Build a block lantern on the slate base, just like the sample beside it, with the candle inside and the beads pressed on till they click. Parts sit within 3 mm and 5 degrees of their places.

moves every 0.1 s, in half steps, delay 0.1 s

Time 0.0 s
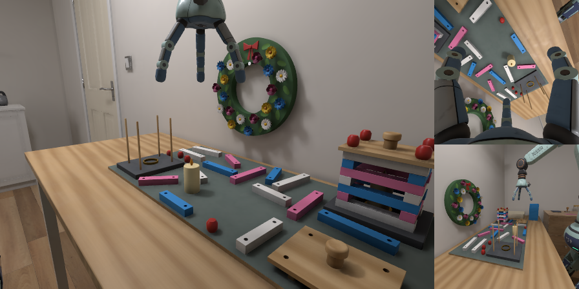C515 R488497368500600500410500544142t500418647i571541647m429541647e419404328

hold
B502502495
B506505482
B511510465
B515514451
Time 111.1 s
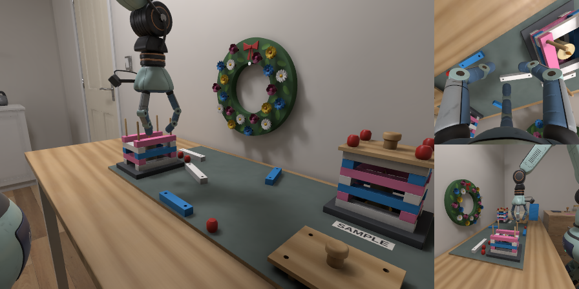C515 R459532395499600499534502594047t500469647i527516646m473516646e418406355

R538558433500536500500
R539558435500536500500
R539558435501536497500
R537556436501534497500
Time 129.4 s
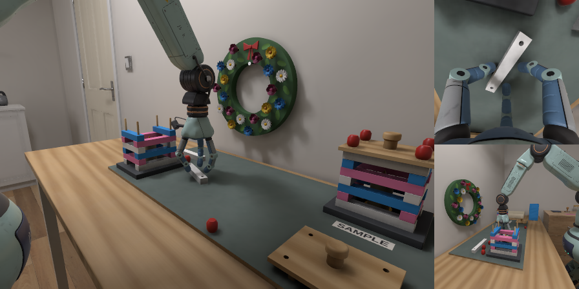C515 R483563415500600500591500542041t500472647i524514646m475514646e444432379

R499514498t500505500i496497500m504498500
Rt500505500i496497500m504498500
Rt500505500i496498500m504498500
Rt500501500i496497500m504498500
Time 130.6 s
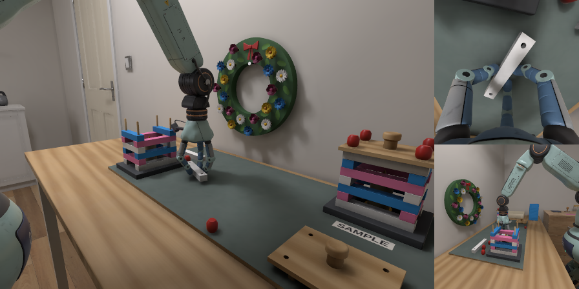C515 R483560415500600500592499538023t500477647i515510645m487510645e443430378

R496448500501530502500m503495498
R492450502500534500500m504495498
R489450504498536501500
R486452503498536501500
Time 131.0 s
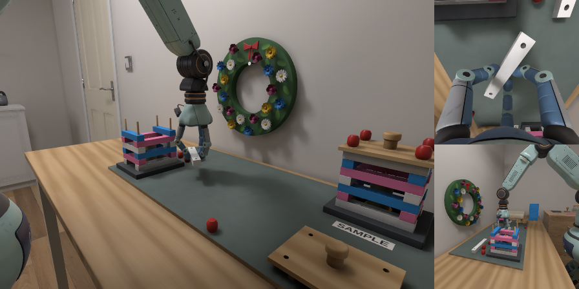C515 R481549415500600500599500514022t500477647i514510645m488510645e438423374

R483452503500536500500
R478454505501536502500
R474456507501536502500
R470458508500536500500
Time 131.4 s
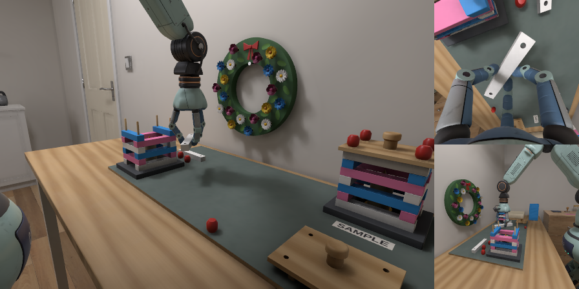C515 R477539416500600501599500487021t500476647i514510644m488510645e432418370

R467460507500536500500
R464464509500536500500
R464466509500534500500m502495498
R462468510501534502500
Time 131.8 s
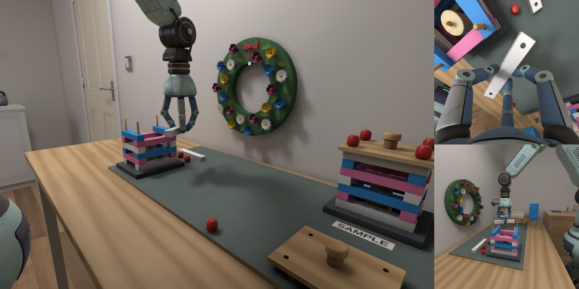C515 R469531418501600501592499461021t500476647i514510644m488510645e426413367

R460470511501536502500
R460470511500536500500
R459470509500534500500
R461474508501532502500
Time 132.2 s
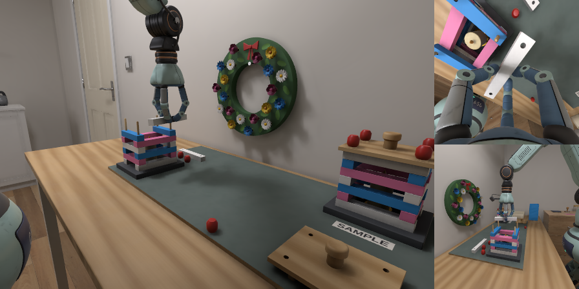C515 R461524420501600501578500438021t500476647i514510644m488510645e420409364

R470478508501528502500
R482488505498516501500
Rm501494498
R500500500
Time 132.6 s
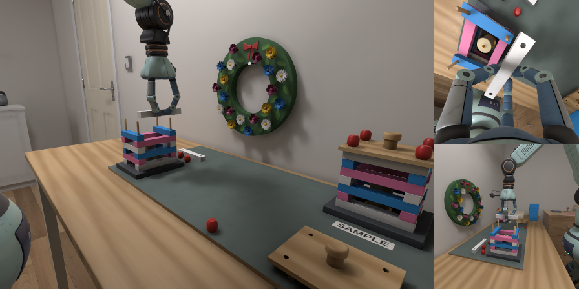C515 R456521421501600500570500428021t500476647i514510644m488510645e417408362

hold
Rm503496498
hold
hold
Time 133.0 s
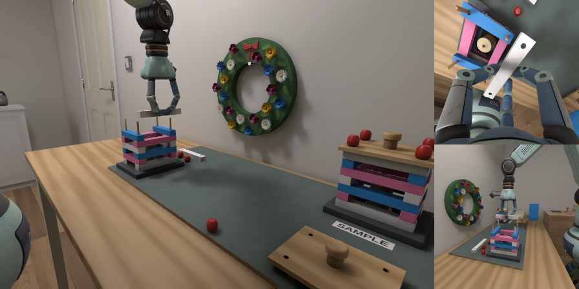C515 R456521421501600500570500428021t500476647i513510644m488510645e417408362

R482506508509498504500
R467514514516498507500
R474520507510498506500
R492526502
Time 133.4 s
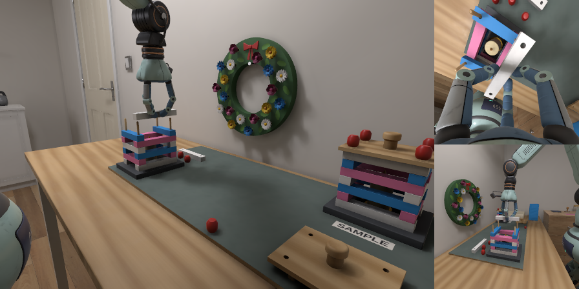C515 R452524423497600507570507429021t500477647i513510644m488510645e417407362

R500530500501500502500
R500534500
R500534500
R500532500t500506498i498497499m502496499
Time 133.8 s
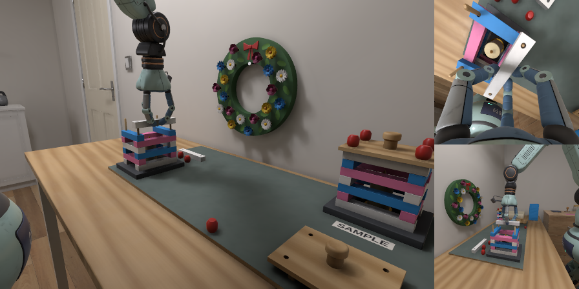C515 R451531423497600507570508429021t500477647i513510644m488510644e419410365

R500522500t500502500i499499500m501499500
R500512500t500499500i501501500m499501500
R500504500t500497500i503501500m497502500
Rt500495499i505502500m495502500
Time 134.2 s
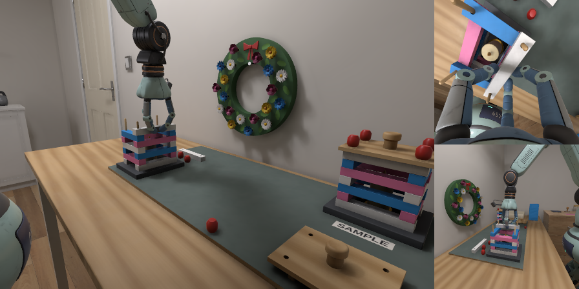C515 R451534423497600508570508429024t500474647i514511644m487511645e420411367

Rt500492499i511504501m487505501
Rt500495500i510504502
Rt500498500
Ri504501501m496501501
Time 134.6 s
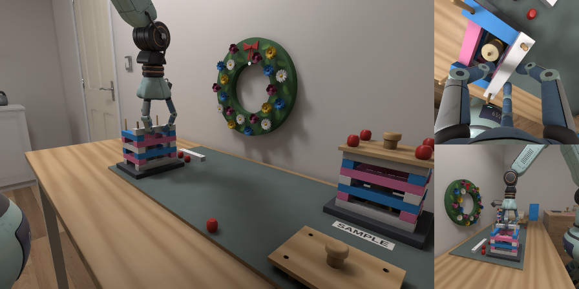C515 R451534423497600508570508429044t500468647i524515646m476516646e420411367

R500496500m498500501
R500476500500494500500
R501452502500486500500i501500500
R503440505499474498500m499500500
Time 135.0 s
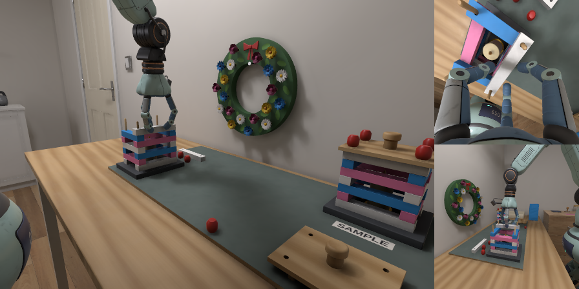C515 R452529423496600508574508433046t500468647i526515646m474516647e419409364

R508442510497466499500
R517450523497464499500
R524458535497462499500i501501500
R529478543499462498500
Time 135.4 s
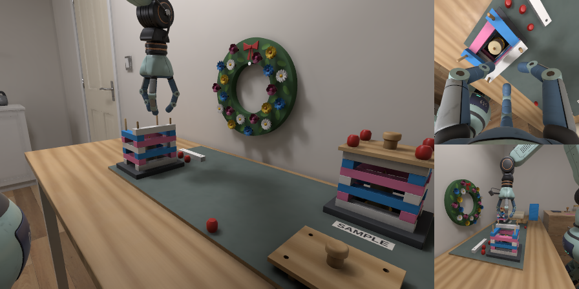C515 R455518428496600505589506455046t500468647i527515646m473516647e418409363

R533498548499462498500
R534514550499462498500
R534522550499462498500
R533526548499462498500
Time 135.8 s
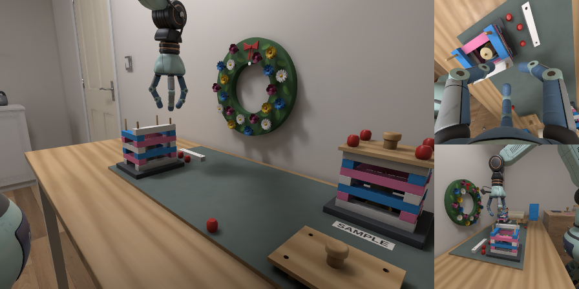C515 R462519438495600503598505482047t500468647i527516646m473516647e424415373

R532528546500462496500
R532530546500462496500
R532532544501462497500
R528536542501462497500
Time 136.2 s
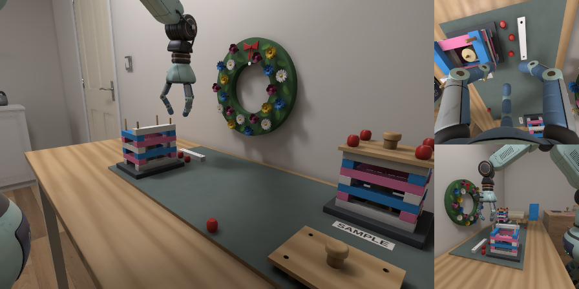C515 R469526448497600501599503511047t500468647i527516646m473516647e430425383

R526540538501462497500
R524546535501462497500
R522552531501462497500
R516556525501462497500
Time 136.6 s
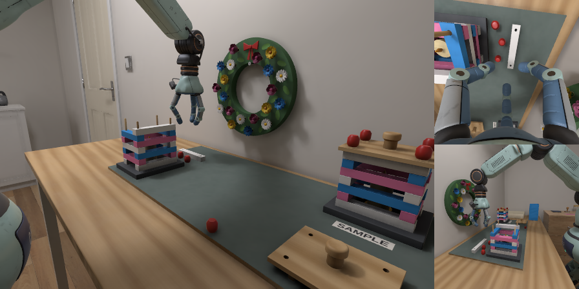C515 R475536456498600500592502539047t500468647i527516646m473516647e434435391

R512558518501462497500
R509558511501462497500
R505560509501464497500
R503556505501474497500
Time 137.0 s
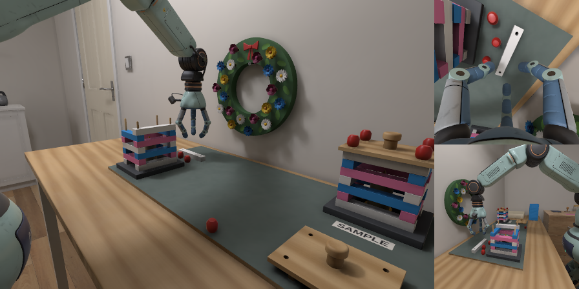C515 R477549459499600499577501564047t500468647i527516646m473516647e437443396

R501546502502486499500
R499526498
R499508498
hold
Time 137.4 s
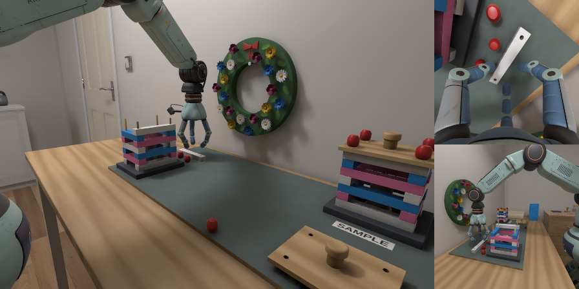C515 R477555459500600500573500569047t500468647i527516646m473516647e438446397

hold
hold
R501528502
R502554503t500506500i496497500m504497500
R502550503
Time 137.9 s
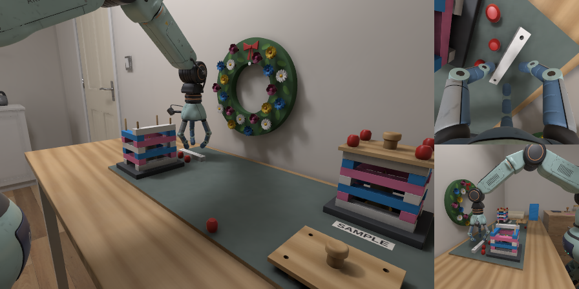C515 R477557459500600500573500568047t500468647i527516646m473516647e438447398

R501528502t500506500m504497500
R499514498t500506500i496498500m504498500
Rt500506500i496498500m504498500
Rt500506500i496498500m504498500
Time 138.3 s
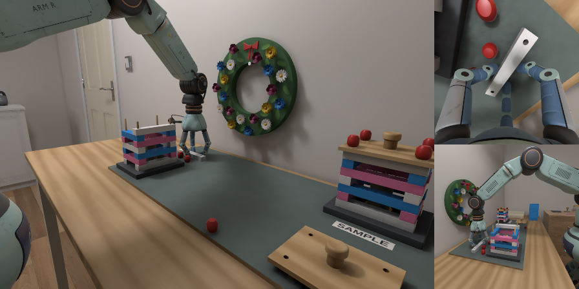C515 R477565459500600500573500568034t500476647i523513646m478513647e440452400

Rt500500499i496497500m504497500
Ri501500500m505496500
hold
Rm505496500
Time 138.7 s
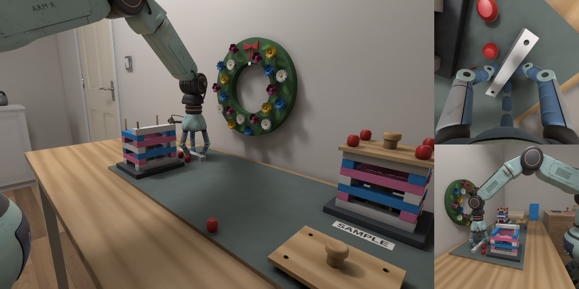C515 R477565459500600500573500568031t500476647i520512647m481512647e440452400

Rt500504499i495497499m504497498
R500498500500502500500t500508497i490494496m508495495
R500478500500506500500m508495495
R500454500500512500500t500508497i494495497m505495496
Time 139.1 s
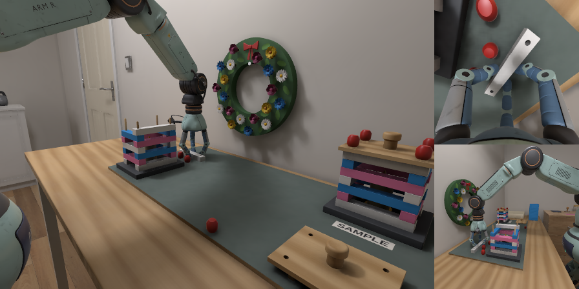C515 R477564459500600500574500568024t500477646i516511645m486511646e439451399

R500440500500524500500i499496499m502494498
R500438500500532500500i496496499m504495498
R500438500500536500500i496496498
R497438499500536500500
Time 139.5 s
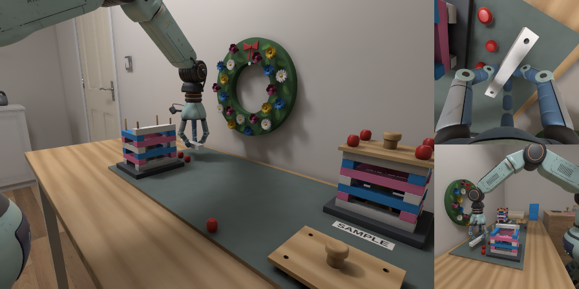C515 R477551459500600500585500552021t500477646i514511645m488510645e437443396

R494438497500536500500
R492438493501538502500i500495499m500495499
R488440491501538502500
R484442488500538500500
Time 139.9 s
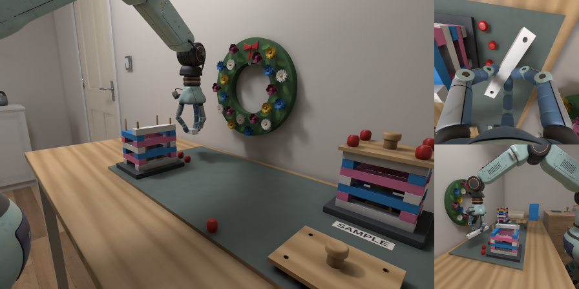C515 R476538458500600501596500526020t500477646i512510644m490510644e434436392

R476446486500536500500
R470450480500536500500
R466456476501536502500i501495499m499494499
R462462473501536502500
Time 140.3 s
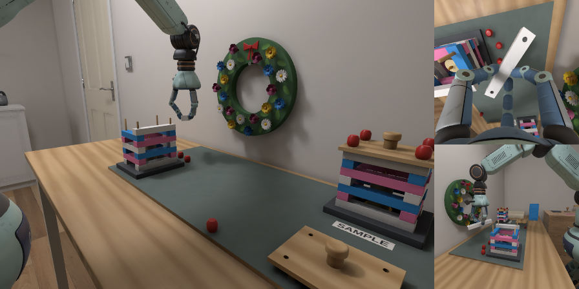C515 R470526455501600501600499499020t500477646i512510644m490510644e429426385

R457472471498536501500
R453480469498536501500
R452486467500536500500
R451490465500536500500i502495500m498494500
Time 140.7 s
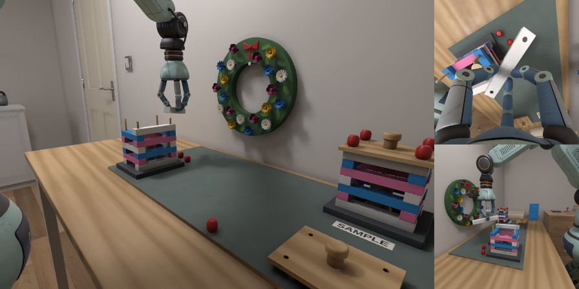C515 R461521448501600501596500471020t500476647i512510644m489510644e423418378

R448498465499536503500
R449502466501536502500
R449504466500538500500
R452506467500536500500
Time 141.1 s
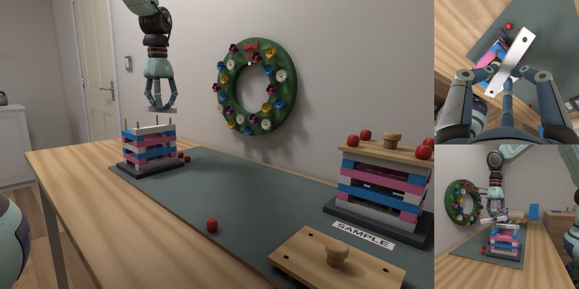C515 R449520441501600502584500446020t500476647i513510644m489509645e417412372

R456506470498532501500
R463506475499526503500
R479504487501514502500
hold
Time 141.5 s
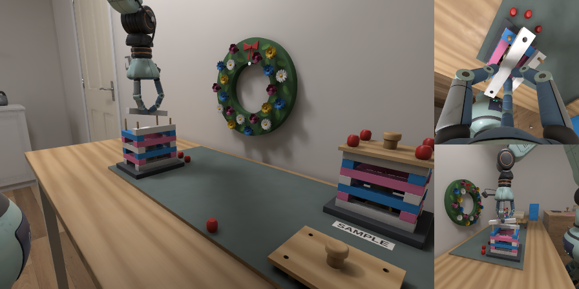C515 R441522435501600501570500429020t500476647i513510644m489509645e414409368

hold
hold
hold
R500482500
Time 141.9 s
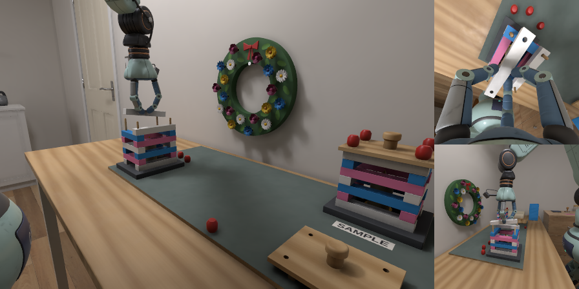C515 R440522434501600501570500429020t500476647i513510644m489509645e414409368

R500470500503500498500
R498480497510500494500
R499498494517498490500
R499512494517498490500
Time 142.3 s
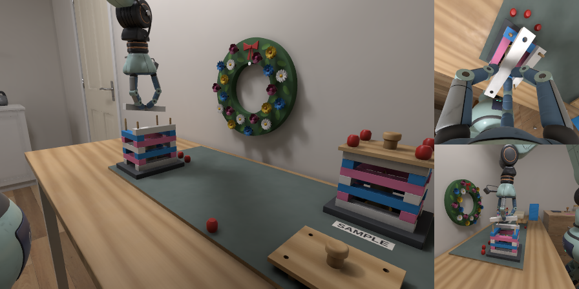C515 R440518434504600507570502429020t500476647i513510644m489509645e411406362

R500520496514498492500
R499514498
R500504500504500500500
hold
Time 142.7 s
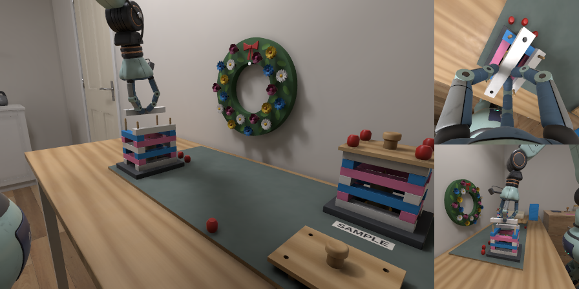C515 R440521434508598515571505430020t500476647i513510644m489509645e411406360

R500500500500500500500
hold
R500500500
hold
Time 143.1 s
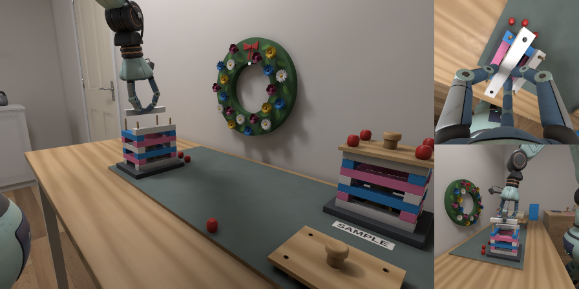C515 R440521434508598516571505430020t500476647i513510644m489509645e411406360

hold
R484502509
R470506517
R477514513
R493524504
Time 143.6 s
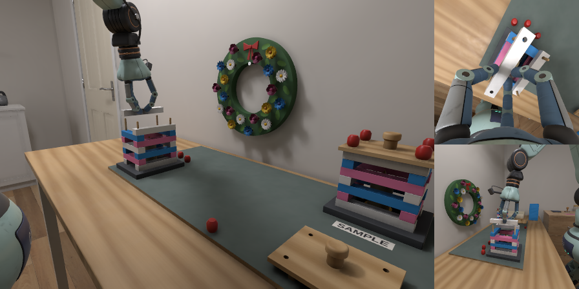C515 R437521435508598516571505430020t500476647i513510644m489509645e410406361

R500530500
R500532500
R500532500
R500532500t500507497i501497500m499497499
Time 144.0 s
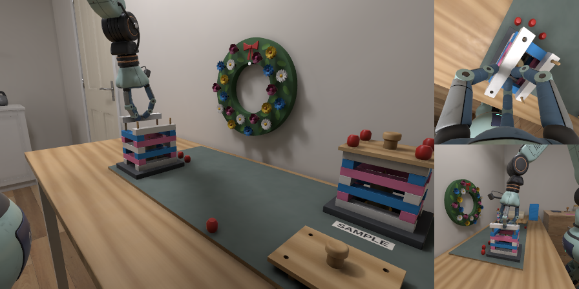C515 R436528436508598516571505430020t500476647i513510644m489509645e412408366

R500522500t500502499i501499500m499498500
R500512500t500499500i501501500m499500500
R500506500t500497500i503502500m497502500
Rt500495500i505502500m495503500
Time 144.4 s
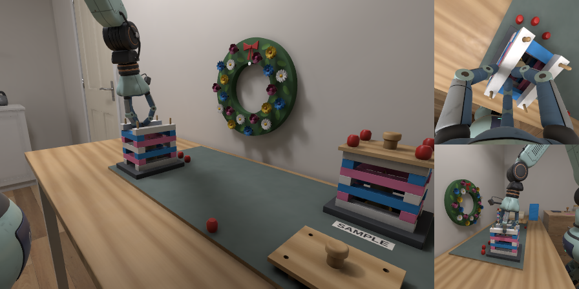C515 R436533436508598516571505430023t500474647i513511644m489510645e413409368

Rt500492499i511504501m485506501
Rt500496500i510504502m487505502
Rt500499500i508503502
Rm496501501
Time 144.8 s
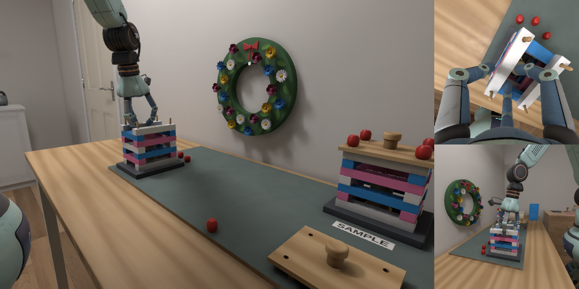C515 R436533436508598516571505430043t500468646i523515646m476515646e413409368

R500494500
R502470499500502500500i502500500
R505446493498504501500
R525440470498506501500
